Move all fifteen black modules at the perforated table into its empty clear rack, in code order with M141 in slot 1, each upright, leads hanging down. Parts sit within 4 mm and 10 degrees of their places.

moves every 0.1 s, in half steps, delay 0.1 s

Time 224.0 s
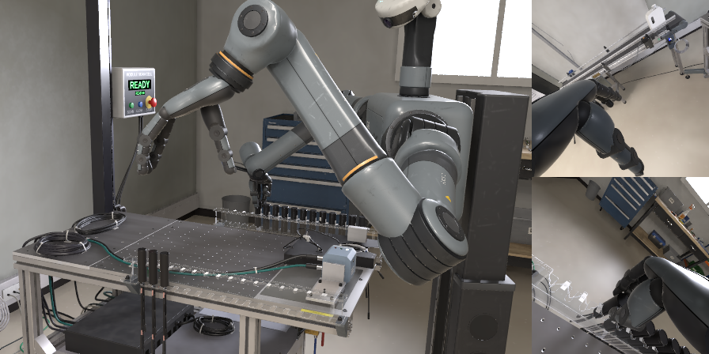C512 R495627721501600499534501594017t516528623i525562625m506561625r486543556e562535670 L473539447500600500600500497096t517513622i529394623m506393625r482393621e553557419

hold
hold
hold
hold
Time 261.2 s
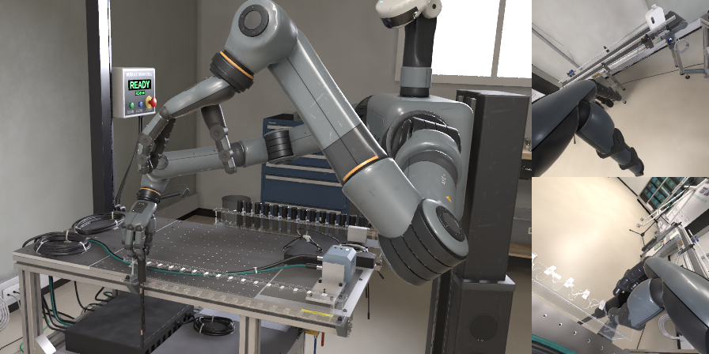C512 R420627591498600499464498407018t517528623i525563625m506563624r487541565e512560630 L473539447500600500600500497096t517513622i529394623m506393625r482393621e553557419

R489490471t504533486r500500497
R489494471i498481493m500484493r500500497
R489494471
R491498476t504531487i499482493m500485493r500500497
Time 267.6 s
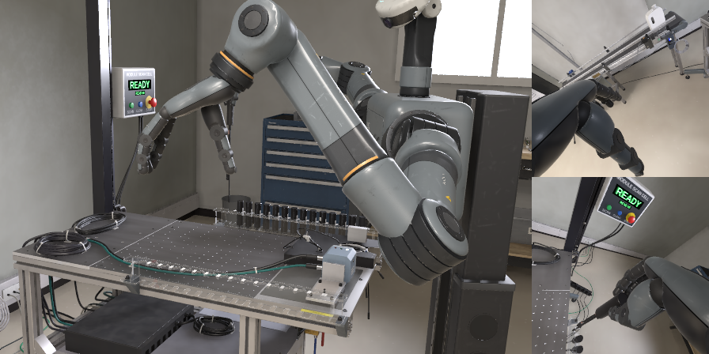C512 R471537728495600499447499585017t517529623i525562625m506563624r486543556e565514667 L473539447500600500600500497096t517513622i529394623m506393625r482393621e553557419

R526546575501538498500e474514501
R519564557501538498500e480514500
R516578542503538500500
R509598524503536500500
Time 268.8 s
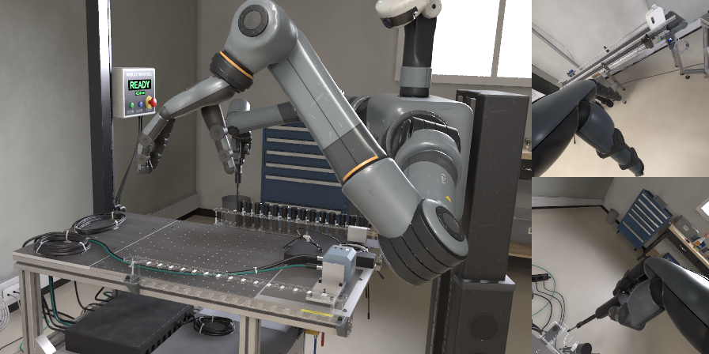C512 R476598742497600501521500598017t517529623i525562625m506563624r486543556e548537666 L473538447500600500600500497096t517513622i529394623m506393625r482393621e553557419

R495606494503524500500
R494600491502518501500
R497590488500510500500
R499570489
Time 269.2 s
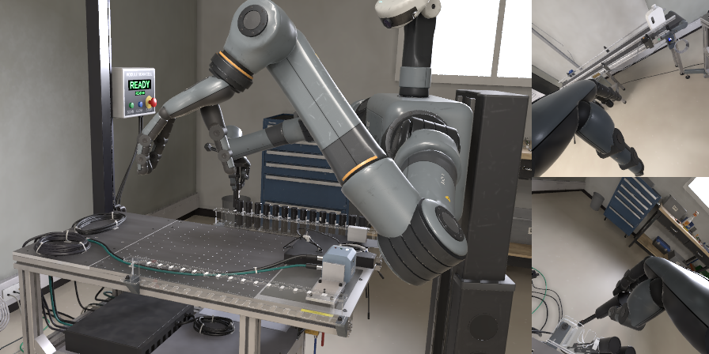C512 R475621740497600501534500594017t517529623i525562625m506563624r486543556e538551660 L473539447500600500600500497096t517513622i529394623m506393625r482393621e553557419

R498546493
R498522496
hold
R500500500
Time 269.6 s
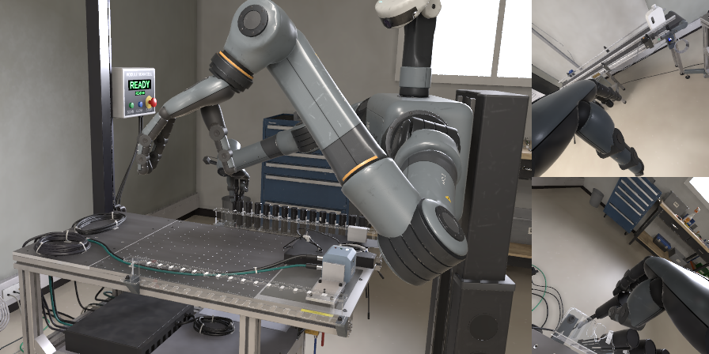C512 R474627739497600501534500594017t517529623i525562625m506563624r486543556e535556656 L473539447500600500600500497096t517513622i529394623m506393625r482393621e553557419

hold
hold
hold
hold
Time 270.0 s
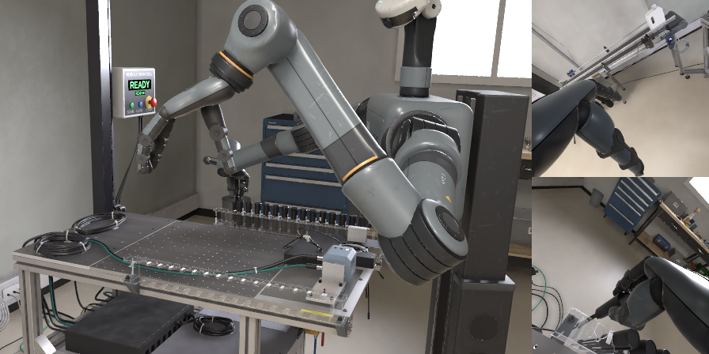C512 R474627739497600501534500594017t517529623i525562625m506563624r486543556e534556656 L473539447500600500600500497096t517513622i529394623m506393625r482393621e553557419

hold
hold
hold
hold
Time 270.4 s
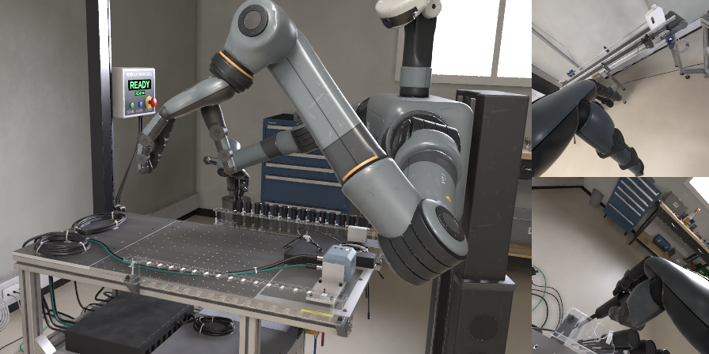C512 R474627739497600501534500594017t517529623i525562625m506563624r486543556e534556656 L473539447500600500600500497096t517513622i529394623m506393625r482393621e553557419

Rt502524491
R501498498e505490506
R497500490
R496500482
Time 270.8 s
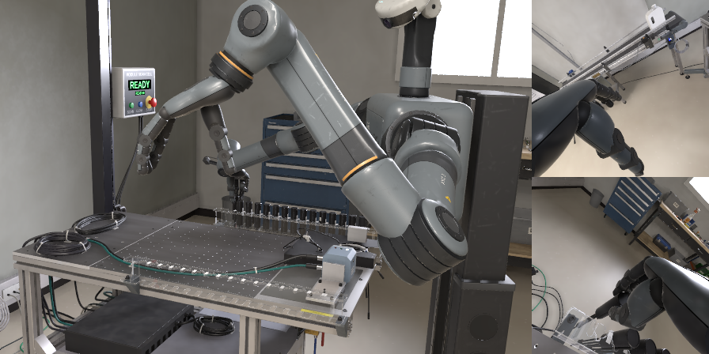C512 R474627737497600501534500594017t517529623i525562625m506563624r486543556e535554657 L473539447500600500600500497096t517513622i529394623m506393625r482393621e553557419

R494500475499500502500
R491500473
R489500471
R492500474
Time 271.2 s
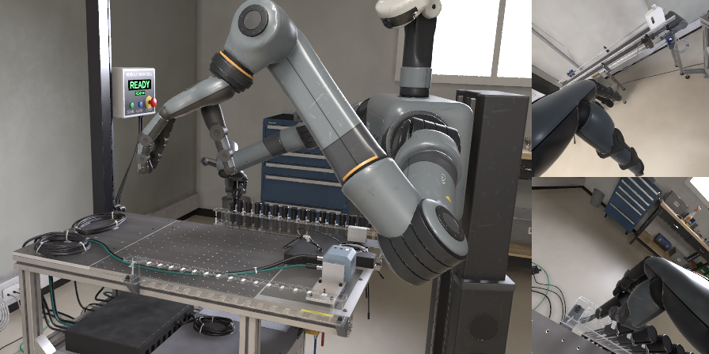C512 R472627732497600501534500594017t517529623i525562625m506563624r486543556e539552660 L473539447500600500600500497096t517513622i529394623m506393625r482393621e553557419

R495504481
R496506489
R498504496
hold
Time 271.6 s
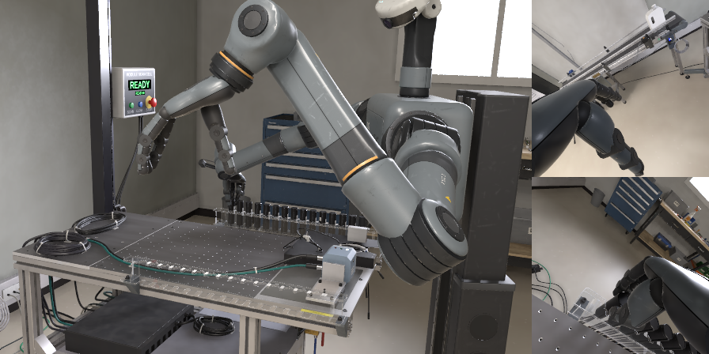C512 R471628730497600501534501594017t517529623i525562625m506563624r486543556e539552660 L473539447500600500600500497096t517513622i529394623m506393625r482393621e553557419

hold
hold
hold
hold
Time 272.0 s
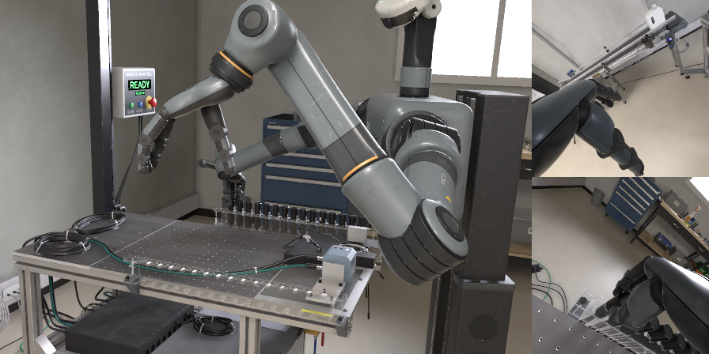C512 R471628729497600501534501594017t517529623i525562625m506563624r486543556e539552660 L473539447500600500600500497096t517513622i529394623m506393625r482393621e553557419

hold
hold
Rt502518495i499490497m500492497
R500500500500502500500t500505499i500497499m500497499
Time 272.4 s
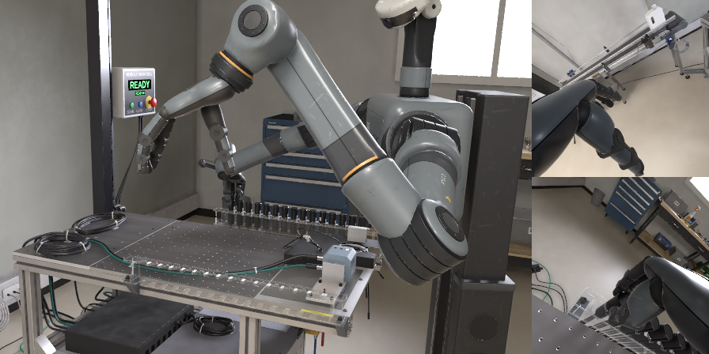C512 R471628729497600501534501594017t517529623i525562625m506563624r486543556e539552660 L473539447500600500600500497096t517513622i529394623m506393625r482393621e553557419

Rt500499500i500501500m500501500
R500498500500500500500t500499500i500502500
R500488500t500499500i500502500m500502500
R501472498t500498500i500502500m500502500
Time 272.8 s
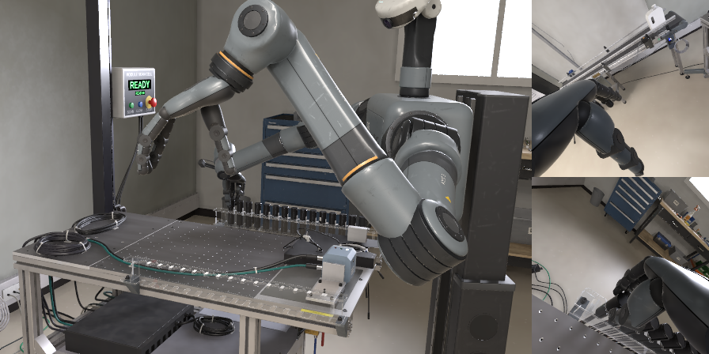C512 R471627729497600501535501594023t516526623i525565625m506565624r486543556e540552660 L473539447500600500600500497096t517513622i529394623m506393625r482393621e553557419

R501450498t500495500i501507500m500507500r500499502
R503432492t500489500i501512500m500511500r500499505
R508424473t500485500i501516500m500515500r500499505
R514422453t500490500m500511500r500499506
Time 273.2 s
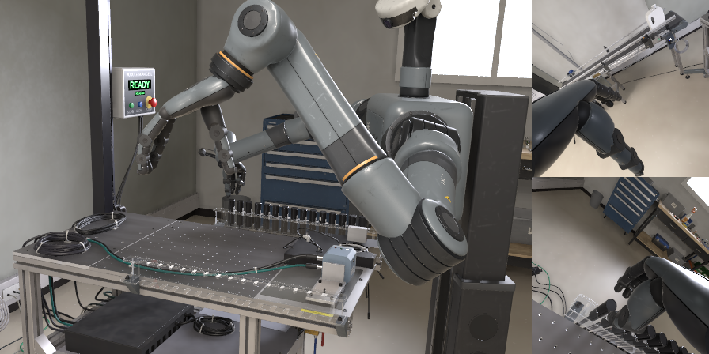C512 R471614727496600501535500594044t516516624i526577625m506577624r487542561e546543665 L473539447500600500600500497096t517513622i529394623m506393625r482393621e553557419

R518420443r500499505e550432520 Le500498500
R519422439r500499504
R517430442m500501500
R512442451
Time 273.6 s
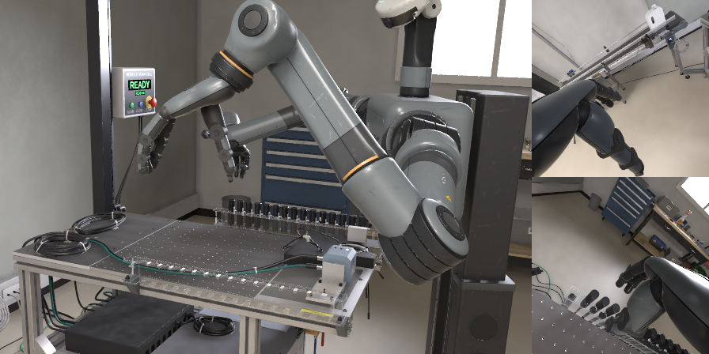C512 R475598714496600502534500594055t516511623i527583625m506583624r487540566e556530668 L473539447500600500600500497096t517513622i529394623m506393625r482393621e553557419

R508458466
R507472478
R504486488
hold
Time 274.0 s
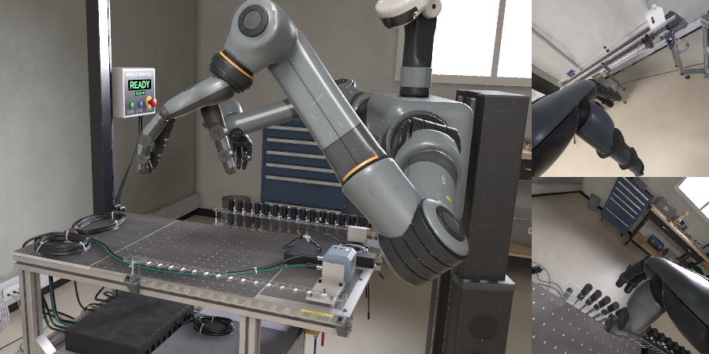C512 R477591709496600501535500594056t516511623i527583625m506583624r487540566e559526668 L473539447500600500600500497096t517513622i529394623m506393625r482393621e553557419

hold
hold
hold
hold
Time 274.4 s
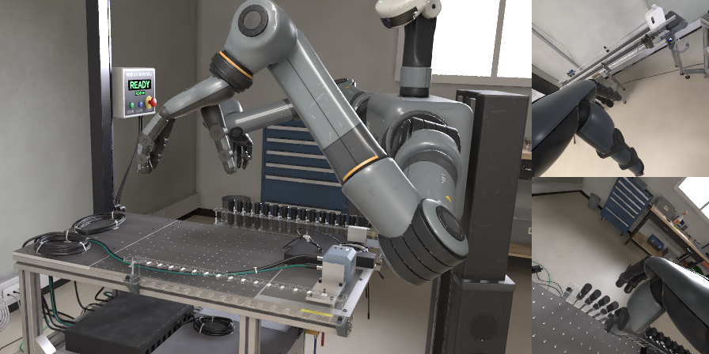C512 R477591709496600501535501594056t516511623i527583625m506583624r487540566e559526668 L473539447500600500600500497096t517513622i529394623m506393625r482393621e553557419

R500500500
hold
hold
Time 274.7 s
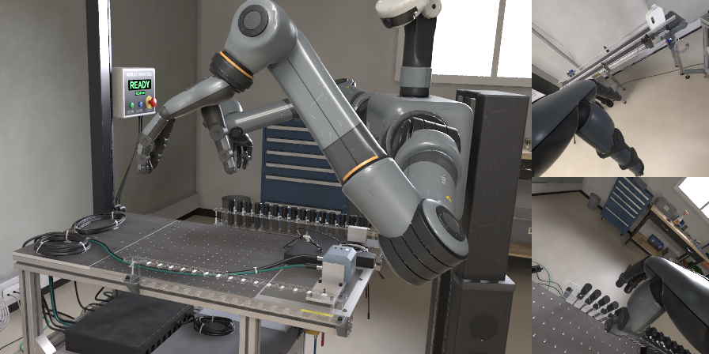C512 R477591709496600501535501594056t516511623i527583625m506583624r487540566e559526668 L473539447500600500600500497096t517513622i529394623m506393625r482393621e553557419

hold
hold
hold
hold
hold
hold
hold
R500500500
done
